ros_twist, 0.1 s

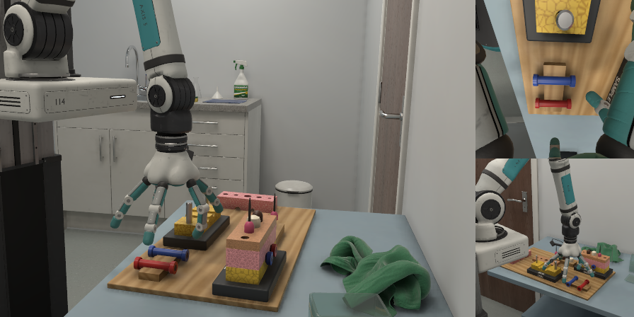R 440 -46 856, 0 1 -100, 76 -65 -1, 158, tips 0 -119 127, 110 -36 130, 34 46 147, -69 95 129, -102 -33 137. Camera 960 -821 1170, -43 88 -19, 90 44 2

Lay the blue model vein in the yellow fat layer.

twist: {linear: {x: 0.005, y: 0.001, z: -0.014}, angular: {x: 0.00, y: 0.00, z: 0.00}}
gripper: {position: 0.158}
thumb: {thumb_x: 0.000, thumb_y: 0.000, thumb_z: 0.000}
index: {index_x: 0.000, index_y: 0.000, index_z: 0.000}
middle: {middle_x: 0.000, middle_y: 0.000, middle_z: 0.000}
ring: {ring_x: 0.000, ring_y: 0.000, ring_z: 0.000}
little: {little_x: 0.000, little_y: 0.000, little_z: 0.000}
